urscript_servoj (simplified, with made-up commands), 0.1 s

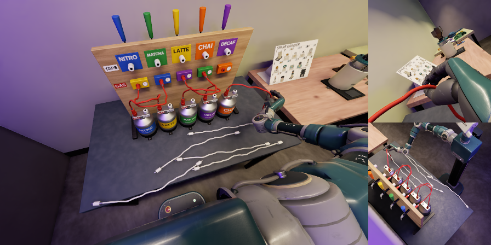R joints 19 80 -62 89 -31 -74 -152, 486 -633 234, 93 -32 -15, -28 -92 27, 0, tips 16 46 122, 24 56 126, 6 56 125, -10 40 66, -22 39 60. Torso joints 730. Base. Head -16 56. Camera 120 -26 719, 54 -15 -83, -28 -96 0
servoj([0.3318, 1.3937, -1.0797, 1.5502, -0.5463, -1.2857, -2.6587])
rq_move(255)
set_thumb([0.016, 0.046, 0.122])
set_index([0.024, 0.056, 0.126])
set_middle([0.006, 0.056, 0.125])
set_ring([-0.010, 0.040, 0.066])
set_little([-0.022, 0.039, 0.060])
set_torso([0.730])
set_base([0.000, 0.000, 0.0000])
set_head([-0.2834, 0.9776])

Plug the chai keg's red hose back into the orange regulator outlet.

servoj([0.3283, 1.4051, -1.0922, 1.5794, -0.6048, -1.3386, -2.7212])
set_thumb([0.016, 0.044, 0.123])
set_ring([-0.010, 0.039, 0.065])
set_little([-0.021, 0.039, 0.060])
set_base([0.000, 0.000, 0.0003])
